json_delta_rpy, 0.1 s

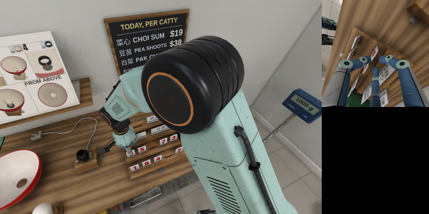R 371 289 921, -1 -2 -100, 98 20 -2, 23, tips 0 -20 147, 17 9 147, -17 10 146. Base. Head -10 48. Camera 49 197 1534, 66 -12 -74, -18 -98 0

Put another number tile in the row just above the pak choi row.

{"arm": {"position": {"x": 0.4, "y": 0.2, "z": -2.5}, "rotation": {"roll": 0.0, "pitch": -0.3, "yaw": 0.0}, "grip": 0.17}}
